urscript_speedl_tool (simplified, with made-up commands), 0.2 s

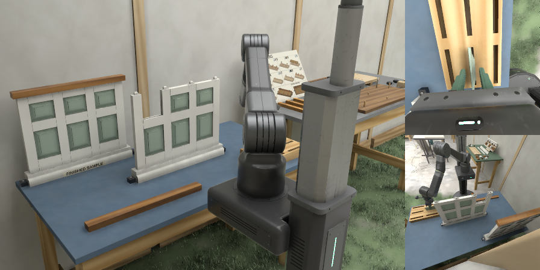R 293 720 1753, 13 99 10, 62 0 -78, 32. Base. Camera 821, 0 37 93, 100 0 0

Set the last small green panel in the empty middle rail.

speedl(in_tool([-0.022, -0.002, 0.106, 0.00, 0.00, 0.00]), a=5)
rq_move(181)
set_base([0.000, 0.000, 0.00])
